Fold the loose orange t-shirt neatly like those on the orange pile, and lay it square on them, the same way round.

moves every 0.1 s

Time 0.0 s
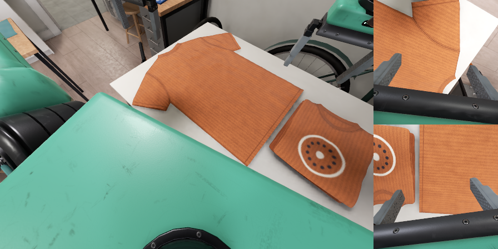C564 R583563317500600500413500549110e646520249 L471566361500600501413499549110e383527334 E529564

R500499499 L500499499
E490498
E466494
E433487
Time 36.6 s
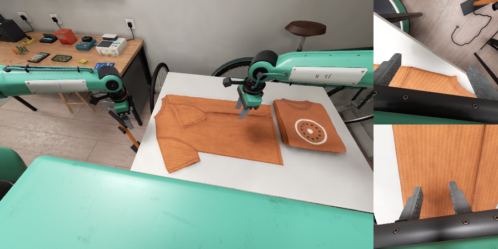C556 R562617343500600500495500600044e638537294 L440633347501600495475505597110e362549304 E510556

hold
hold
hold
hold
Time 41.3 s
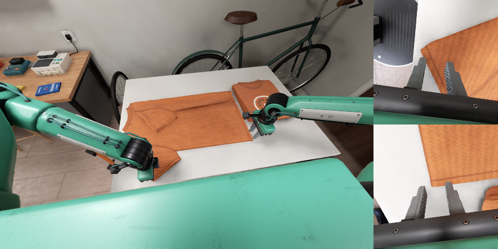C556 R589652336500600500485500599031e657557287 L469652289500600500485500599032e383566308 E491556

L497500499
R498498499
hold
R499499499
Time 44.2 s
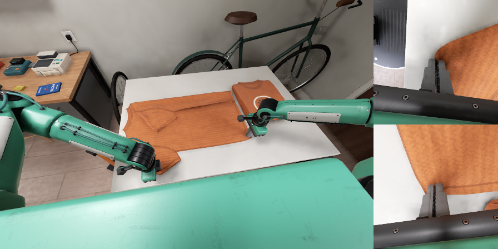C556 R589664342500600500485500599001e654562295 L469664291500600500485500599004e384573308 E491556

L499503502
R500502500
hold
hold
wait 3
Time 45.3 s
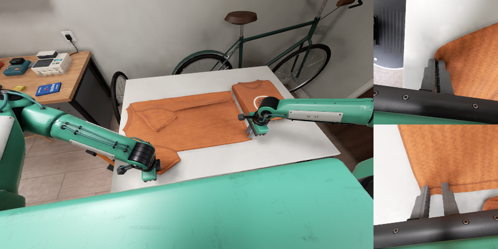C556 R589662342500600500485500599029e654561293 L469664291500600500485500599004e384573308 E491556

R499494497
R499497497501500500509
hold
R499500498500500500507
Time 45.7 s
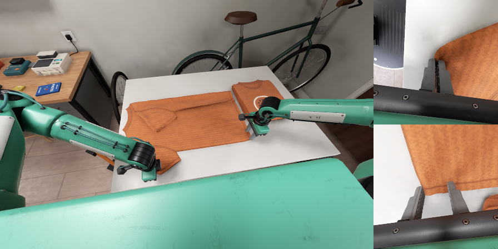C556 R589661341500600500485500599046e655561292 L469664291500600500485500599004e384573308 E491556

hold
R500501498
R500502499
R499502499
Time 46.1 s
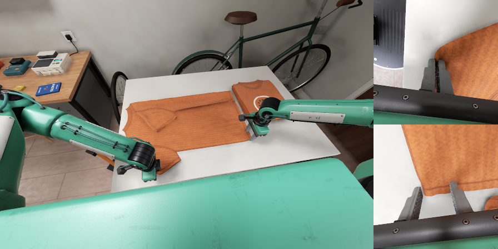C556 R589662341500600500485500599046e655561292 L469664291500600500485500599004e384573308 E491556

R499503499
R499504499
R499505499
R499505499
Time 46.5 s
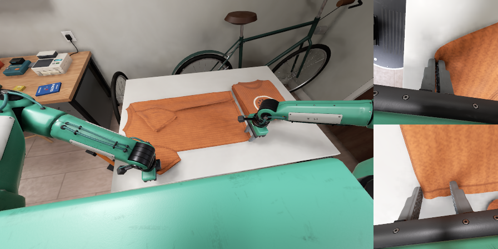C556 R589664340500600500485500599046e654562293 L469664291500600500485500599004e384573308 E491556

R500503499
hold
hold
R499502501499500500496
R499502502499500500490
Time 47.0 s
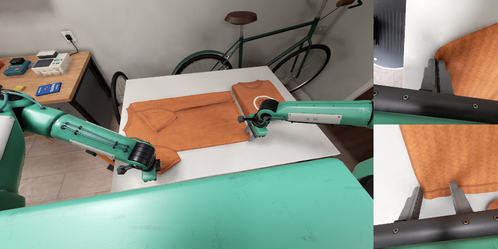C556 R589664341500600501485499599042e654562294 L469664291500600500485500599004e384573308 E491556

R499502503
R499502502500500500490
R499502503
R499502502499500500496
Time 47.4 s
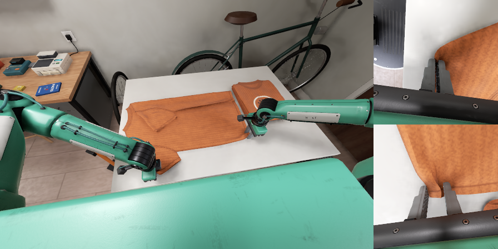C556 R589664343500600501485499599025e654562295 L469664291500600500485500599004e384573308 E491556

R499502503
R499502503499500500493
R499502503
R500502503500500500494
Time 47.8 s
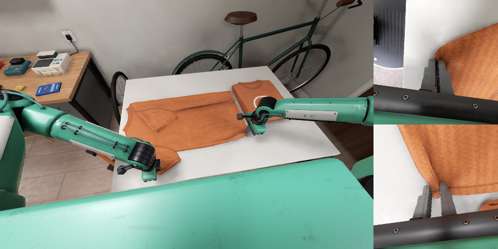C556 R588664344500600500485500599014e653562296 L469664291500600500485500599004e384573308 E491556

R500502503
R499502502500500500495
R499502502
R500502501
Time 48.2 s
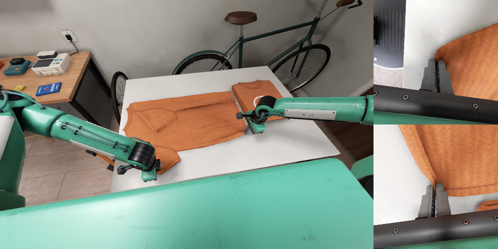C556 R588664346500600500485500599004e653563297 L469664291500600500485500599004e384573308 E491556

hold
hold
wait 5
R500500500 L499496500
R500498500 L499490501
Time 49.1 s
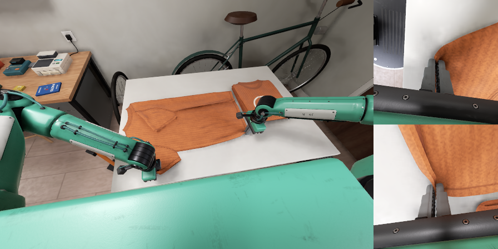C556 R588664346500600500485500599004e653562297 L469663291500600500485500599004e384572308 E491556

R500496500 L499485501
R500494499 L499482501
R500494500 L499481502
R499494501 L499481504
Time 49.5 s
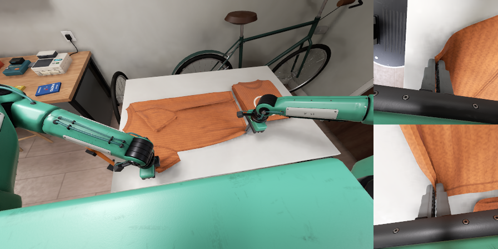C556 R588662346500600500485500599004e653562296 L468656292499600500485500599004e383567308 E491556

R499494501 L499480506
R499493502 L498479508
R499493502 L498479508
R499493502 L498479510500500499500e495480497
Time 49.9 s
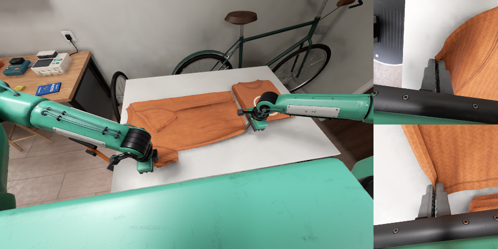C556 R588660347500600500485500599004e653561295 L468647295499600500485500599004e381560307 E491556

R499493503498500499500 L498479513499500499500
R498493504496500499500 L497479515498500499500
R498493505496500499500 L496479517497500499500
R498493506496500499500 L496480518497500500500
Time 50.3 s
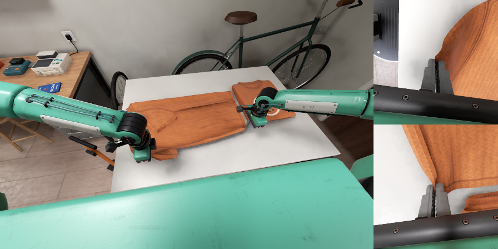C556 R588657349501600496485504599004e652561298 L467638302501600497485503599004e378552305 E491556

R498493506495500499500 L496480521497500500500
R499493506495500499500 L496481523497500499500
R499494508496500499500e492495513 L495482525497500499500
R498494508496500499500 L495483526497500499500
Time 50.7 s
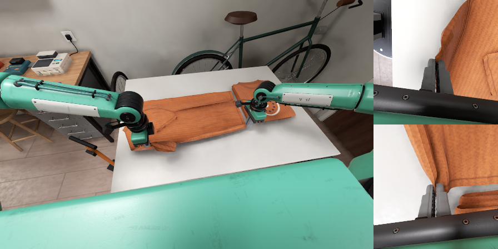C556 R587655352502599489485511598004e649559302 L466630312501600492485508599003e377547303 E491556

R498494509495500499500 L494485528497500500500e502491500
R498494509495499499500 L494487530498500500500
R498495509495499499500 L495489531498500499500
R498495509495500499500 L494490532497500499500
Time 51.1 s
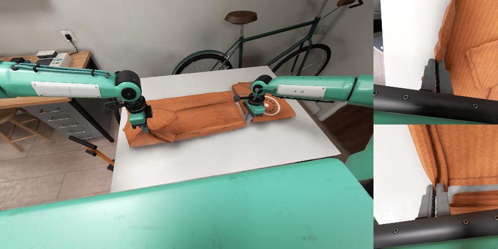C556 R587652357503598481485519597004e645558307 L464624326502599488485512598003e377544302 E491556

R498496510495500499500 L493493532497500500500
R497497510495500499500 L494495532497500500500e509501508
R498498510495500499500 L494497533497500499500e511501509
R498498510495500499500 L494499534497500499500
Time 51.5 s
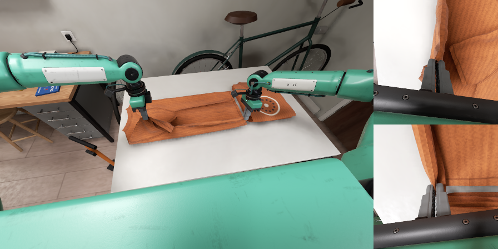C556 R586652361504596473485527595004e641559313 L461622341502598483485517597003e380544305 E491556

R498498510495500499500 L494502532497500500500
R498499510495500499500 L494504532498500500500
R498500509495500499500 L494506531498500500500
R498501508496500499500 L494508530497500499500e515509511
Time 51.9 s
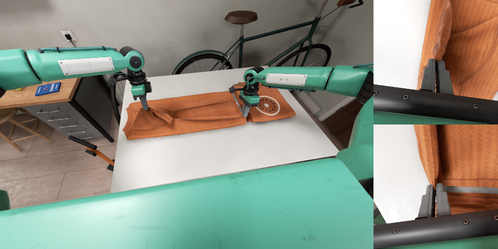C556 R585651366505594466486535593004e635560318 L459624355503598478485522596003e386548310 E491556

R498501509496500499500 L494510529497500499500e518511513
R498501508495500499500 L494511527498500500500e518512512
R498502507495500499500 L495513524498500500500e519513512
R498503507496500499500 L496514523498500500500e521513512
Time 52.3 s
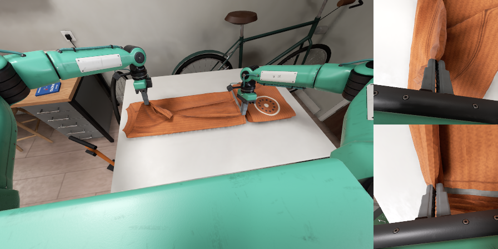C556 R585653369506591459486541590004e630561323 L457629368504596474486527595003e393553314 E491556

R499502507496500499500e485505511 L496516521498500499500
R499502505496500499500e484504512 L496516519498500499500
R498502504496500499500 L496517517498500500500
R498505503496500499500 L496519514498500500500
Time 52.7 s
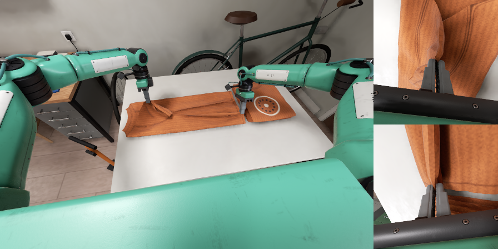C556 R584655372507588453487547587004e625563327 L456637377504595470486531594003e402558319 E491556

R499504504496500499500 L497518513498500500500
R499504503496500499500 L497518511498500500500
R499503502497500499500 L498519509
R499504501 L497518508499500500500
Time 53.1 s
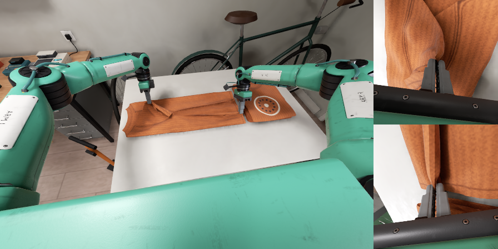C556 R584657374508585448487552584004e620566330 L455645382505594467486534593003e409566321 E491556

R499504501499500500500 L498517505
R499504501 L499517504
R499503500 L498517503
R499503500 L498516501
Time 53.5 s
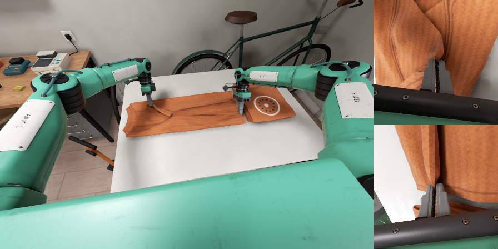C556 R584659375508585447487553584004e618568331 L455653385505594466486535593003e415572322 E491556

R499503500 L499514500
R499502499 L499513500
R500501499 L499508499
hold
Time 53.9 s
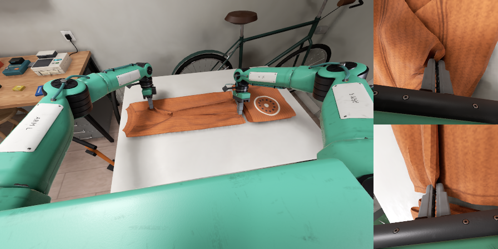C556 R584661375508585447487553584004e617569331 L455659386505594466486534593003e417576322 E491556

hold
hold
hold
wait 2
R499499498502500500500 L500500496502500500500
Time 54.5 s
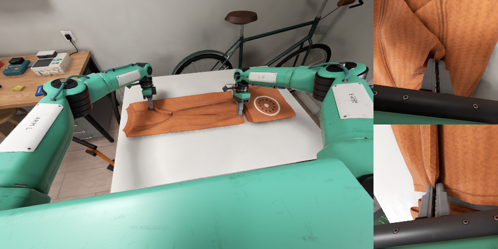C556 R584661375508585448487553584004e617569331 L455659385505594466486534593003e417576322 E491556

R499500499504500501500 L500501493504500501500
R499500499505500501500 L500500492505500501500e488492497
R499499499505500500500 L500500494505500500500
R499499500505500500500 L500500496505500500500
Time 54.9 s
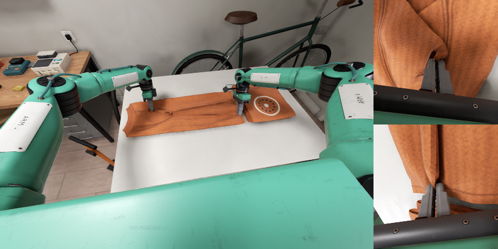C556 R584661375507589454487547588004e620567329 L455660383504596473486527595003e411572321 E491556

R500500500505500501510 L499500497504500501506
R500500501506500501506 L499499499504500501500
R499499502507500501505 L499499500503500500512
R498498502507500501500 L499499501503500500500
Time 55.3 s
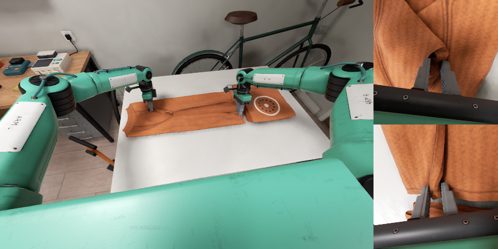C556 R584662376506592462486538591019e624566327 L455660383503598478485522596019e408571320 E491556

R499498502507500501509 L499499502503500500510
R499498502508500501500 L499499502503500500500
R499496502508500501500 L499498501503500501500
R499493501507500501500 L499494499504502501500
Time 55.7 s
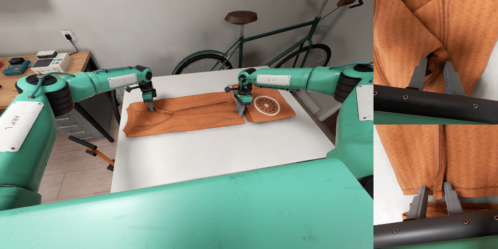C556 R583661378505596473486527595028e628564324 L455659384502598483486517597029e407570320 E491556

R499489499507500501500 L499490498505503500500
R499485497507500501500 L499486497505504500500
R499484495507500501500 L500484496504505500497
R500488495507500501500 L500488495504504500500
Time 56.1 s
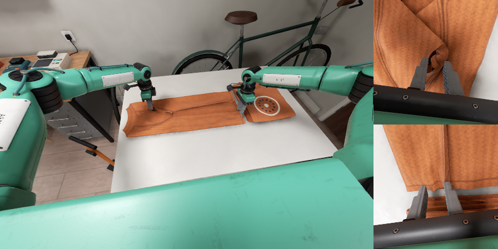C556 R583655377503599484485517598028e633561320 L455654384501599490492510599026e402566319 E491556

R501493494507500501494 L500493494505504500496
R500497492507500501500 L501497492505505500500
R500498490507500501494e511496489 L501499489505505500495
R500499486507500502500e511496488 L503500485505505500500e491493496
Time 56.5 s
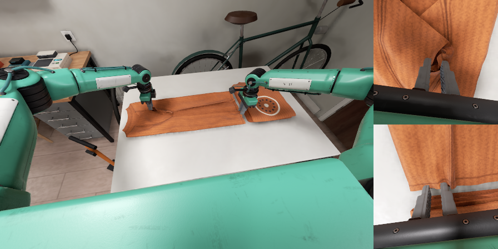C556 R584654374501600495485506599017e639559314 L456653380500600497499503600017e397563316 E491556

R500499484507500502495 L503500483505505500496
R502500482507500501500 L503500480505505500500
R502500482506500501500 L503501480504504500500
R500501487 L502500487503502500500
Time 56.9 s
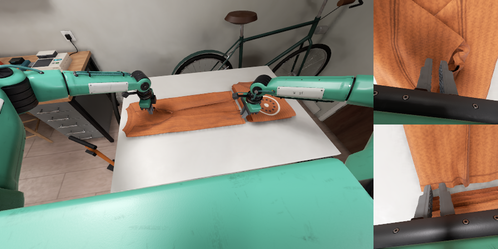C556 R585654367499600504485496599012e645558307 L457653372500600504506496600013e392560314 E491556

R499500495501500500500 L501499495501501500500
L499500499
hold
L499499499
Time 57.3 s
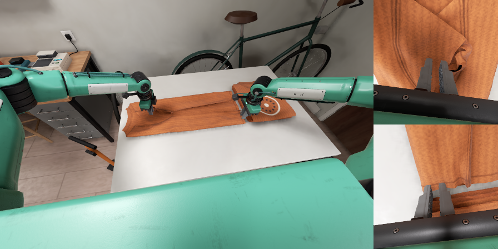C556 R584654367499600504485496599012e646559306 L457653372500600504506496600013e391560313 E491556

hold
R500498498 L499498499
hold
R499499498
hold
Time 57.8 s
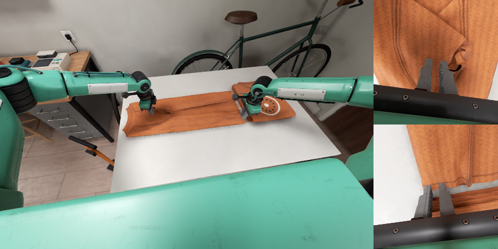C556 R584654366499600504485496599012e646558306 L457653372500600504506496600013e391560314 E491556

hold
hold
L499503499
L500507499
L500510498
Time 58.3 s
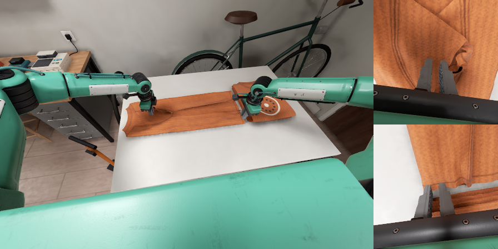C556 R584654366499600504485496599012e646559306 L457655372500600504506496600013e392561314 E491556

L500511498
L500513498
L500513498
L500510498e506505503
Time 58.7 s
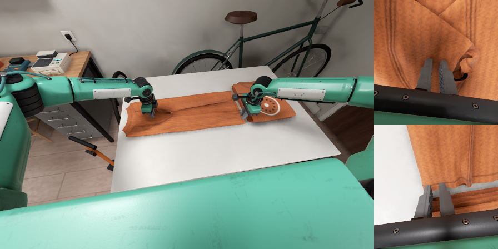C556 R584654366499600504485496599012e646559306 L458661372500600504506496600013e393564314 E491556

L500508498
L500504499
hold
L499500499
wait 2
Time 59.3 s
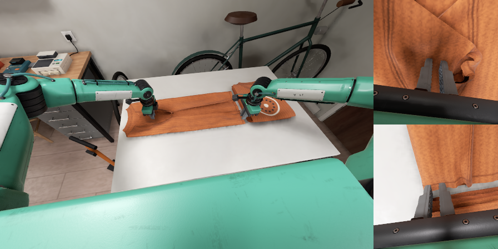C556 R584655366499600504485496599012e646559306 L458663372500600504506496600013e394565315 E491556

hold
L500500501
L500500503500500500511
L499500504
L499500504500500500510
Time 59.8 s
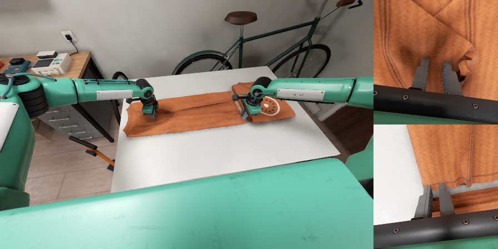C556 R584655366499600504485496599012e646559306 L458663373500600504506496600023e394566315 E491556

L499500504
L499500504500500500509
L499500504
L499500504501500500509
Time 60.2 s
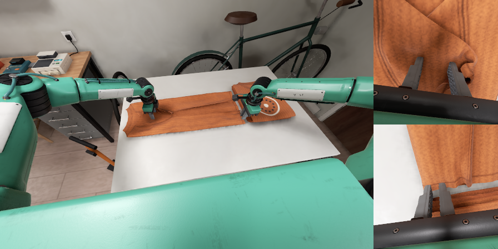C556 R584655366499600504485496599012e646559306 L458663375500600504506496600041e396566316 E491556

L499500504
L500500504500500500509
L500500504
L500500504500500500509
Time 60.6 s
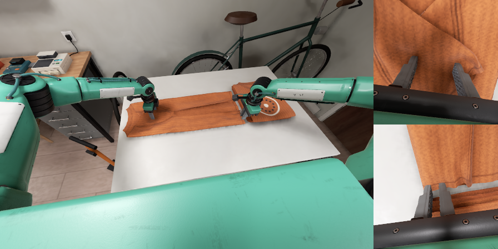C556 R584655366499600504485496599012e646559306 L458663377500600504506496600059e397567316 E491556

L499500504
L499500504501500500509
L499500505
L499500504500500500509
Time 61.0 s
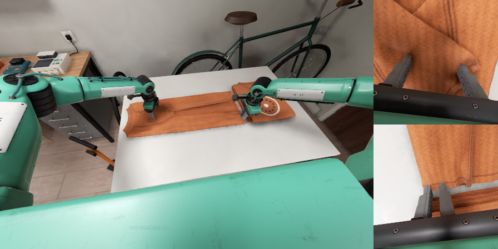C556 R584655366499600504485496599012e646559306 L458663380500600504506496600077e398567317 E491556

L499500504
L500500504501500500508
L500500504
L499500503500500500507
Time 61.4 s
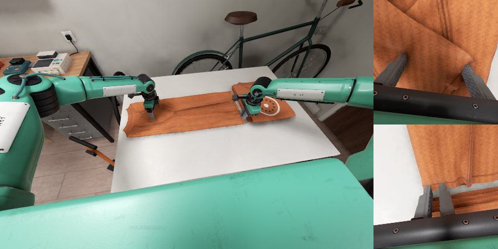C556 R584655366499600504485496599012e646559306 L458663382500600504506496600094e399568317 E491556

L499500502
hold
hold
hold
R495496499500502500500 L499497500501500500497
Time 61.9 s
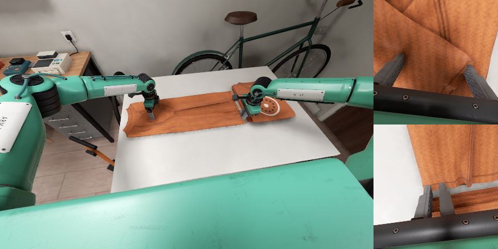C556 R584655366499600504485496599012e646559306 L458663382500600504506497600101e400568318 E491556

R490493498500504500504 L499494500
R487491498499504500500 L499492499500500499496
R486491497499505500500 L499491499499501499500
R484490497499506500500 L499490499499501500503
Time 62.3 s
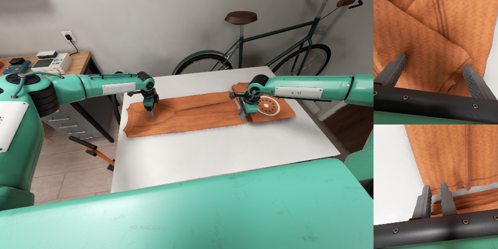C556 R580652366499600503492497600016e644558308 L458660382500600503507497600096e399567317 E491556

R483490497499506499505 L499489499e502494502
R481490497499506499500 L499489500499501500500e503493502
R480491496499506500500 L499490500
R478492496499507500500 L499491500499501500500
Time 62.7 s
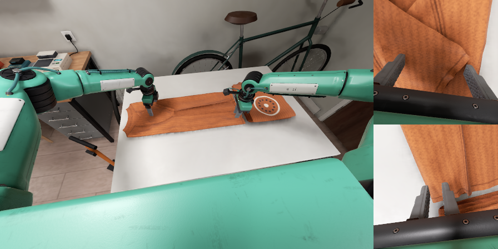C556 R572648365500600502501498600021e641557312 L458656383500600502508498600099e399564318 E491556

R476493495499508500505 L498491500499501500495
R474494495499508500500 L498492500499504500500
R473495495499509500500 L497493500499507500497
R470496495500511500500e480499519 L496493501499509500500e502500501
